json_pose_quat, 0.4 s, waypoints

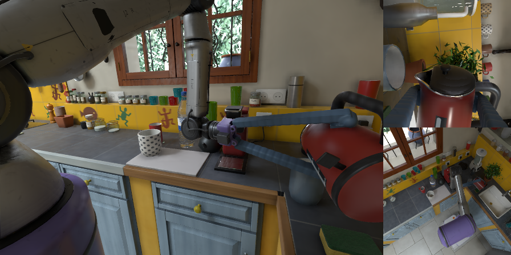R 410 -553 219, -26 -97 1, -20 6 98, 131. Camera -69 -372 404, 89 35 -29, 36 -93 -5
{"arm": {"position": [0.410, -0.553, 0.219], "rotation": [0.710, 0.685, -0.165, -0.018], "gripper": 0.131}}

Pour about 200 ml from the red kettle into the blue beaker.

{"arm": {"position": [0.416, -0.551, 0.225], "rotation": [0.727, 0.674, -0.119, -0.053], "gripper": 0.121}}
